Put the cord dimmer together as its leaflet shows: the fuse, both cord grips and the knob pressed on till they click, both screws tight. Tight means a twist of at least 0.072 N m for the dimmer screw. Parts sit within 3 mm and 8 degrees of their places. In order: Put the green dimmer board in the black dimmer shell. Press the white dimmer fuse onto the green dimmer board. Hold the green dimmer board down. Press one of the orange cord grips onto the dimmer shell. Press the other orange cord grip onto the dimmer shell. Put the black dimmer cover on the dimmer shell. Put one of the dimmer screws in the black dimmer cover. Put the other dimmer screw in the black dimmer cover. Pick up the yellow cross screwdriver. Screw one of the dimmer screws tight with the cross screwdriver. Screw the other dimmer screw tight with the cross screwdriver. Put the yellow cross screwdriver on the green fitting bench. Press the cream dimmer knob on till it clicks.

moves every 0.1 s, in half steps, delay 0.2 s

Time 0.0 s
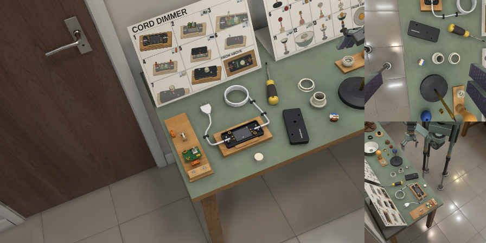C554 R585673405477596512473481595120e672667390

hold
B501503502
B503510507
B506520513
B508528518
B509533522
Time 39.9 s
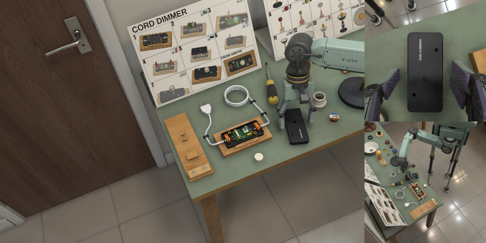C554 R555734410501595469400500496078e635674387

R500506500
hold
hold
R500500500500500500467
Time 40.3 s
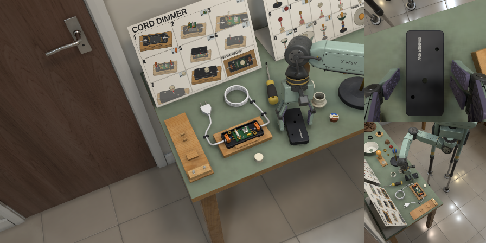C554 R555735410501595469400500496078e635675387

hold
hold
hold
hold
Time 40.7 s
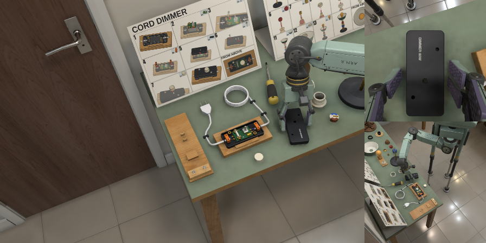C554 R555735410501595469400500496059e635675387

hold
hold
hold
hold
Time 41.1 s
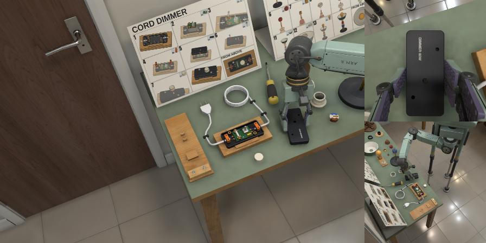C554 R555735410501595469400500496057e635675387

hold
R500474500
R500444500
R497424499500502500500
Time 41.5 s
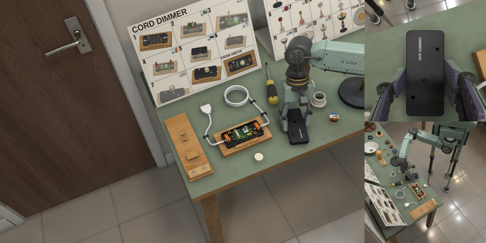C554 R555733410501595469400500496057e635674387

R489422498500510500500
R458438495503534498500
R428458491508560497500
R410474487508576497500e473456507
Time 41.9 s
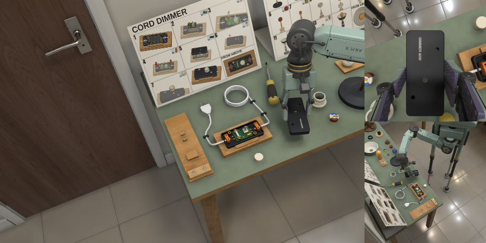C554 R549717409497596471401501514057e633665387

R405482486506582501500e472454505
R400486486502586503500
R400486486499586506500
R406490487496582508500
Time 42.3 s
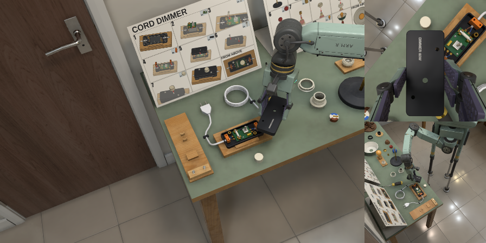C554 R531713406485597480422500562057e626656388

R416500488496572508500e474494511
R447526493497548507500e486522515
R473550497499526506500
R492554498
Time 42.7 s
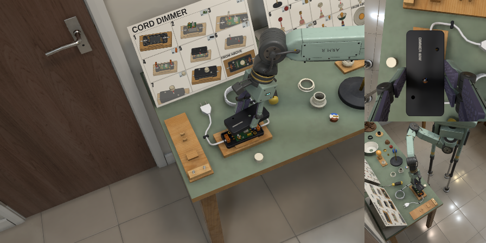C554 R514714403472595488462500592057e620653391

R497544499
R500524500
hold
hold
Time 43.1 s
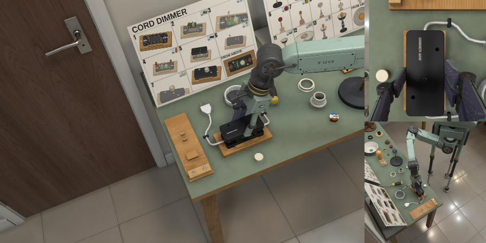C554 R513723403471595489465500594057e620657392

R500500500
hold
R500504500
R500508500498500501500
R500512500
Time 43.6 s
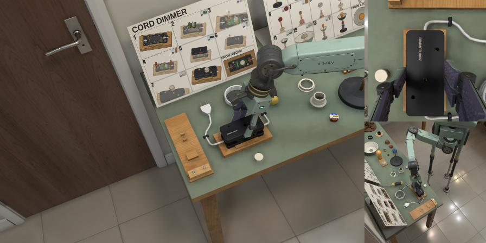C554 R513723403471595490465500594057e620658392

R500512500
R500510500
R500510500
R500510500
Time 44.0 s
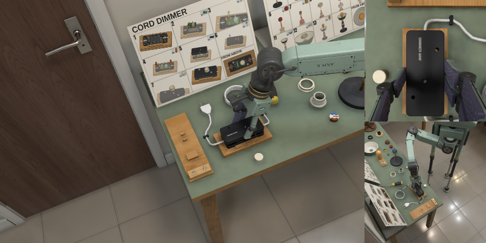C554 R513726403470595489465500594057e620659392

R500508500
R500506500
R500506500
R500506500
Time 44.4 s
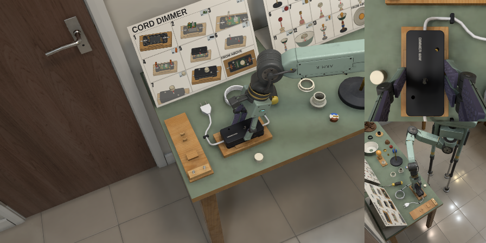C554 R513728403470595489465500594057e620660393

hold
hold
R500504500499500498515
hold
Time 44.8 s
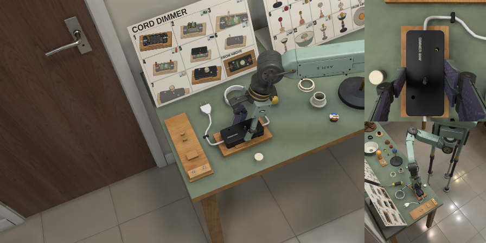C554 R513728403470595489465500594057e620660393

R499502498500500500500
hold
hold
hold
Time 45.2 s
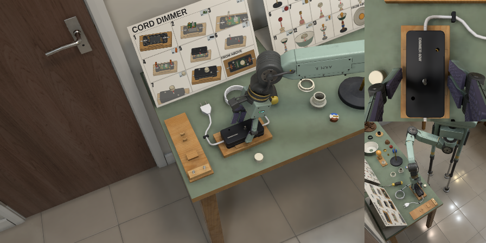C554 R513728403471595489465500594072e620660393

R500496500
R500472500
R497448499502500499460
R484438491514500495460e481456494
R468444478526498489460e461458503
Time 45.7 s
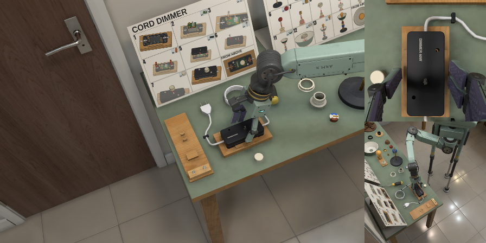C554 R513724403471595489465500594072e620657392

R444472461531496488460e432478518
R423504449530492491462e409492527
R415518440523490494500e400510531
R412518437513490498500e398526529
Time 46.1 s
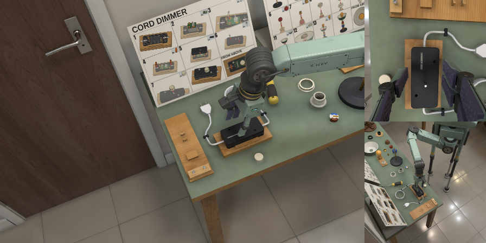C554 R504716396477597506463485592045e606652395

R412518437498488494500
R414518436487486485500
R420516441486488476500
R432518448486490473500
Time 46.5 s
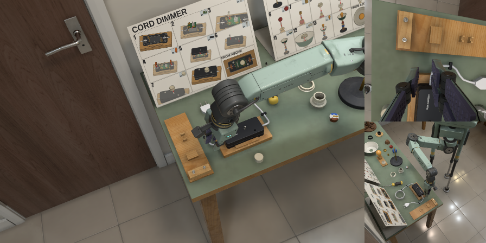C554 R486720383481598510454482587020e581656399

R457522466490492478500
R477526482493496486500
R494518495
hold
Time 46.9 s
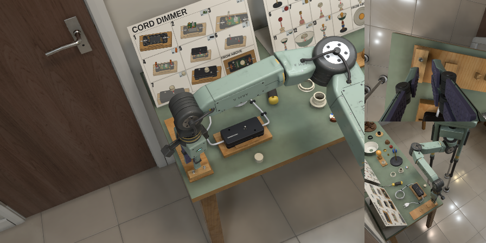C554 R473725373500600499447500585020e561659396

hold
R500500500
R500502500
R504510495502498499500
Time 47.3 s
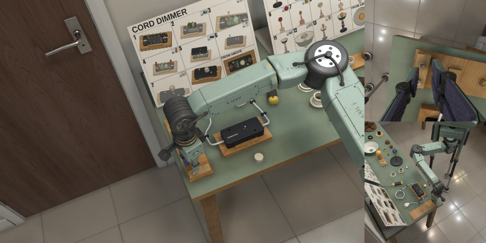C554 R473726373500600499447500585020e561659396

R507520493
R504522495
R502518499
R500510500
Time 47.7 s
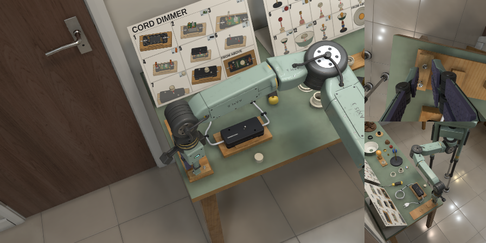C554 R474729372500600500446500584020e560660397

R500506500
hold
hold
R500500500500500500480
